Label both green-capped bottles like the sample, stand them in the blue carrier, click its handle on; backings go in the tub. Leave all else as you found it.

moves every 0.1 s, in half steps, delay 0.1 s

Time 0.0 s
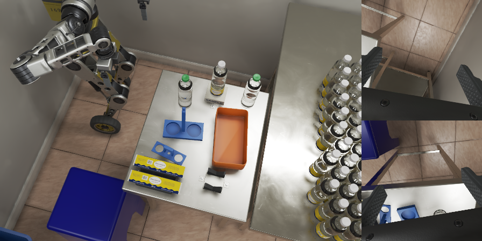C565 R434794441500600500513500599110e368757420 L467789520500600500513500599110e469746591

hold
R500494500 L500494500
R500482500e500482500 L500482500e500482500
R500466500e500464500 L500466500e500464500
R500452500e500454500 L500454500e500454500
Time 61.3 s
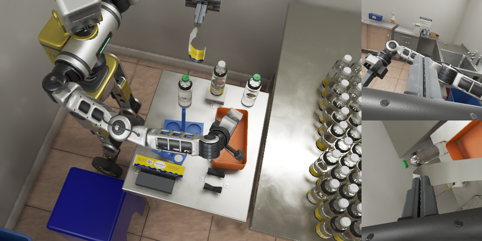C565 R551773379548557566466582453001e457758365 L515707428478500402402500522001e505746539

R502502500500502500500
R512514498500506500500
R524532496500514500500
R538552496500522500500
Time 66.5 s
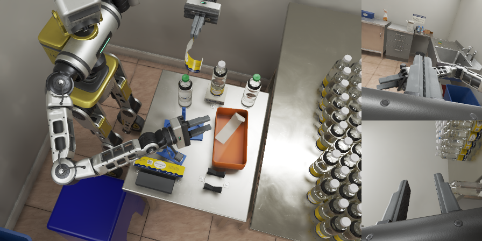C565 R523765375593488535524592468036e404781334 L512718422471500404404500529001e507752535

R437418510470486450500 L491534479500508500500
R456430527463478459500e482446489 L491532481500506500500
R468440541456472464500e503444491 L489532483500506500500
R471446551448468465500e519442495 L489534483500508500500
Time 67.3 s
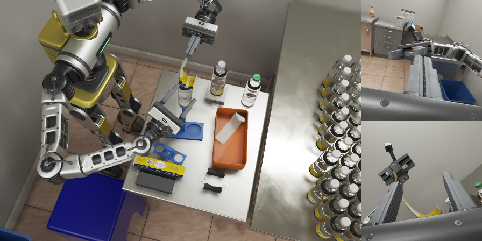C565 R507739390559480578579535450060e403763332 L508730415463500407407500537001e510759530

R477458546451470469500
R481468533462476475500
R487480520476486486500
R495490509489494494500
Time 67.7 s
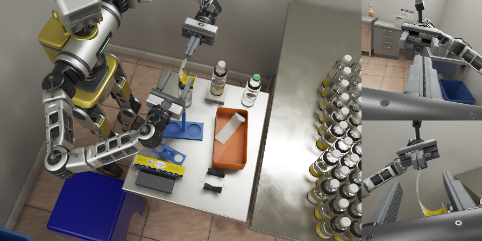C565 R502732399539499592592502461060e412755334 L508730415462500407407500538001e510759530

hold
hold
hold
hold
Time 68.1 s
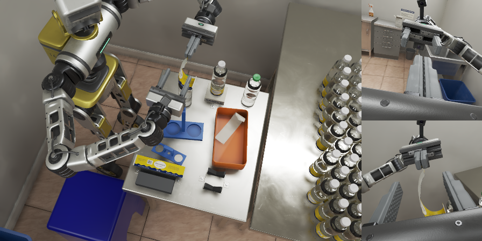C565 R502731400538501593593500462060e414753335 L508730415462500407407500538001e510759530

hold
hold
hold
R502508510500500500480
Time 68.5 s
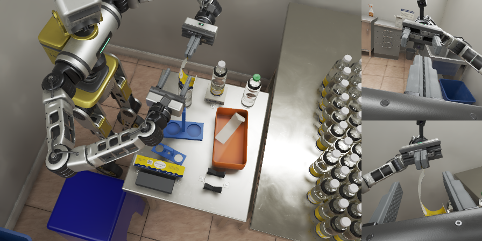C565 R502731399538500593593500462060e413753335 L508730415462500407407500538001e510759530

R505514521
R511516535
R517514544
R519510548e526494508
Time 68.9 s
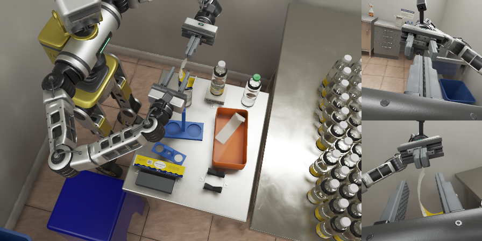C565 R504734406538500593593500462040e417754336 L508730415462500407407500538001e510759530

R519504546e524490509
R514500536e524494509
R510500525e515496506
R506500511
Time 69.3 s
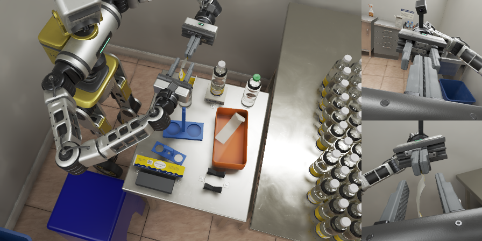C565 R507734414538500593593500462040e421753337 L508730415462500407407500538001e510759530

hold
hold
R500500500500500500460
hold
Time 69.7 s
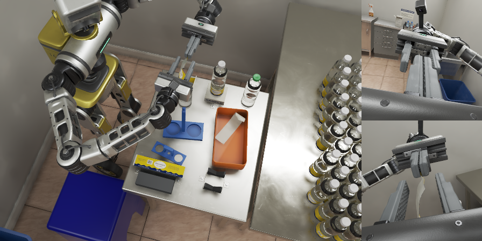C565 R507734415538500593593500462040e422752337 L508730415462500407407500538001e510759530

hold
hold
hold
hold
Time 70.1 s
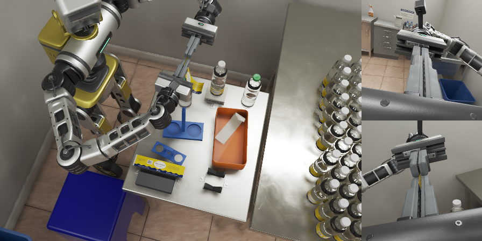C565 R508735415538500592592500462002e422752337 L508730415462500407407500538001e510759530

hold
hold
hold
L502500498500500500529
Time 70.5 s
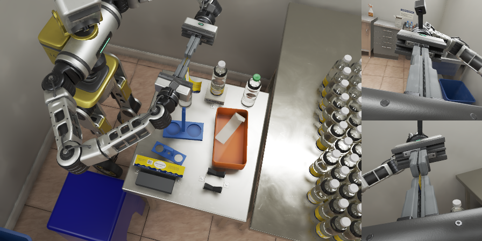C565 R508735415538501592592500462002e422752337 L508730415462499407407500538001e510759530

hold
hold
R500500500
hold
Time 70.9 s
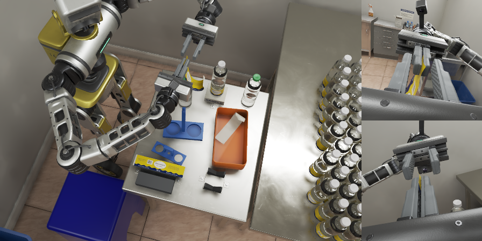C565 R507734415538500593593500462002e422752337 L508730415462499407407500538030e510759529

hold
L501498504
L504496512
R496500501500498500500 L509492521
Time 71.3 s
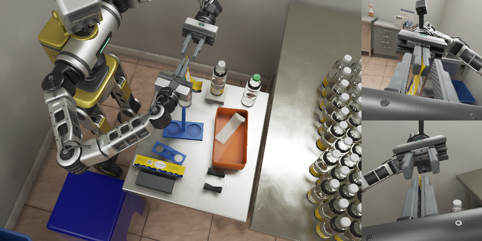C565 R507734415538500593593500462002e422752337 L508730416462500407407500538030e510759530

R486500502500492500500 L515488530500502500500
R474498504500482500500 L516486526496506503500
R460498504500472500500 L513492508489512508500
R450500504500466500500 L511498490482518513500
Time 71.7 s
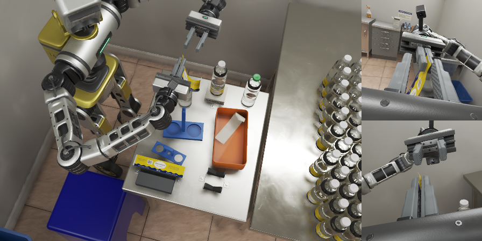C565 R503734415529500596596500471002e422753337 L511727421459497409409500541030e509760532

R446498502502464500500 L511502480478522514500
R446498504500464500500 L511502478478522514500
R446498504500464500500 L511500480478522514500
R452498503500468500500e513496506 L509500480478522515500
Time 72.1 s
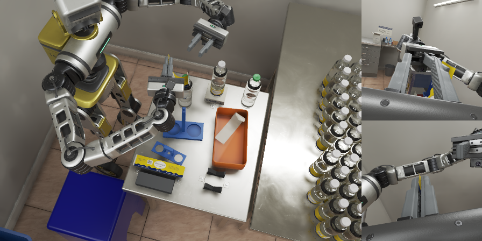C565 R492734416504500600600500496002e424755338 L513727417447479418416498555030e512769521

R462498502500474500500 L509502480478522515500e501528437
R474498500500482500500 L509502480480520513500
R488500500 L510500484485516510500
L507500491491510507500
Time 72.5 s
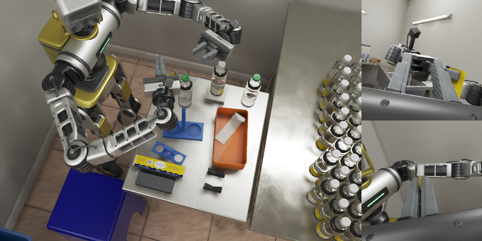C565 R484733416487500599599500513002e426754339 L516728413438460433427500568030e512776505

L502500498
L500502500498502500500
L500500500
R500500500
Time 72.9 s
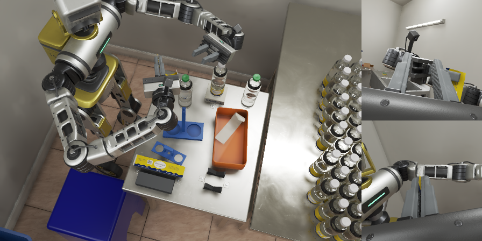C565 R484734416487500599599500513002e426754339 L516728412437457436429500570030e512776503

hold
hold
hold
hold
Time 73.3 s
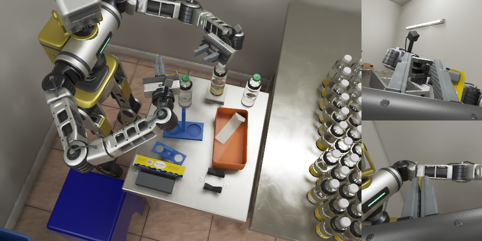C565 R484733416487500599599500513002e426754339 L516728412437457435429500570030e512776503

hold
hold
hold
L500500500500500500540
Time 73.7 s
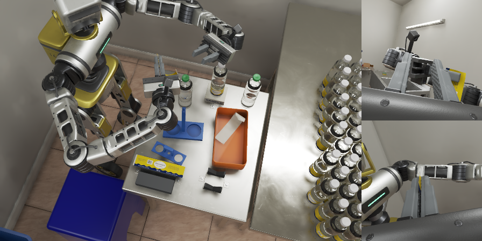C565 R484733416487500599599500513002e426754339 L516728412437458435429500570030e512776503

L500500500500500500540
L500500500500500500540
L500500500500500500540
L500500500500500500540
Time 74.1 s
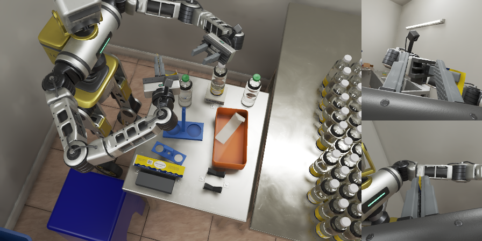C565 R484733416487500599599500513002e426754339 L516728412437457435429500570068e512776503

L500500500500500500540
L500500500500500500532
hold
hold
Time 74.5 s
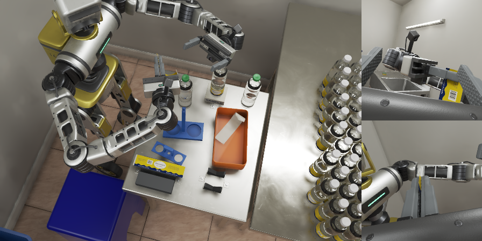C565 R484733416487500599599500513002e426754339 L516728412437457435429500570110e512776503

hold
Le501494506
Le505478509
L500500500e505466519
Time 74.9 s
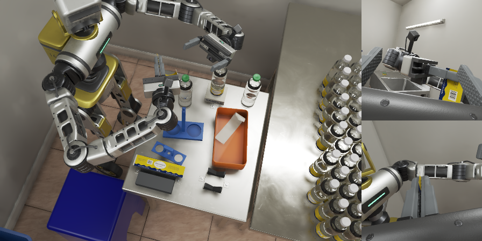C565 R484734416487500599599500513002e426754339 L516728412437458435429500570110e512774504

Le505464517
Le502468516
Le502468512
Le502468510
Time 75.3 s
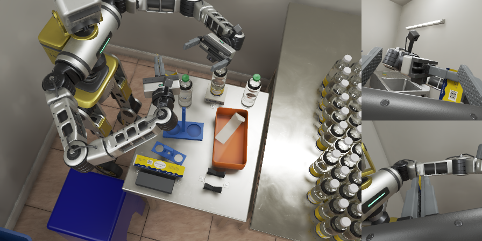C565 R484733416487500599599500513002e426754339 L516728412437457435429500570110e513767507

hold
R500500500
hold
hold
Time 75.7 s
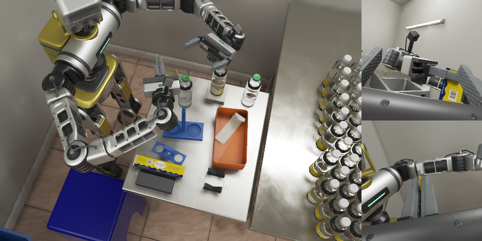C565 R484733416487500599599500513002e426754339 L516728412437457435429500570110e513764508

L500500500 B500500499
B500500493
B500500483
B500500470
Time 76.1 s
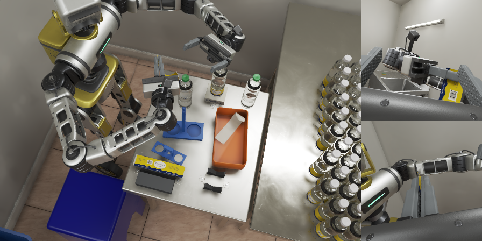C565 R483733415489500599599500511002e423754339 L515728410435457437430500572110e514765505

L497500496 B500500457
R497500496 B500500447
B500500438
B500500431
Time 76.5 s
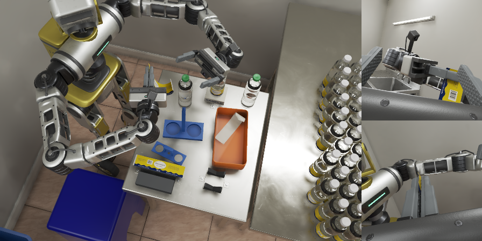C565 R476733405502500600600500498002e410754337 L507728396428457446440500580110e518765493

B500500426
L498500498 B500500424
B500500424
B500500425
